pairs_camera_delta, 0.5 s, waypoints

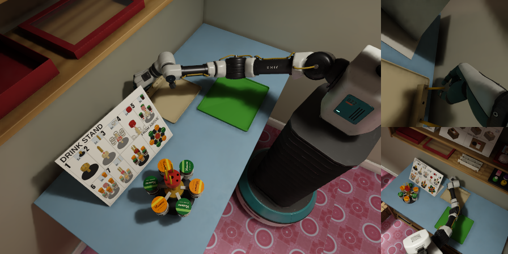R -252 -192 1121, -36 19 91, -79 45 -41, 6, tips 15 32 125, 16 62 126, 7 44 74, -10 40 66, -21 39 59. Base. Camera 1745, 0 -54 -84

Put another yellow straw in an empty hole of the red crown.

position x=+0 y=-1 z=+1 rotation rx=-0.3 ry=+0.2 rz=+0.4 grip=-6 thumb thumb_x=+0 thumb_y=+10 thumb_z=+0 index index_x=+1 index_y=-12 index_z=-1 middle middle_x=+0 middle_y=+0 middle_z=+0 ring ring_x=+0 ring_y=+0 ring_z=+0 little little_x=+0 little_y=+0 little_z=+0 | base forward=+0 left=+0 turn_left=+0.0
